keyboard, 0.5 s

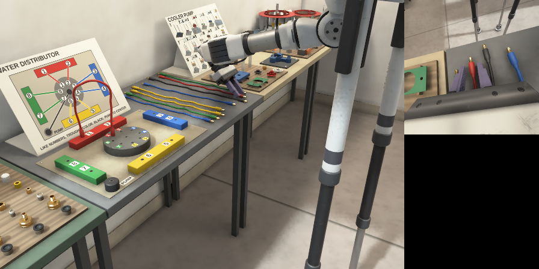R 143 624 1526, 58 71 -40, -57 0 -82, 27. Base. Camera 641, -1 47 88, 100 2 0

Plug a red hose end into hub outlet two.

> x27
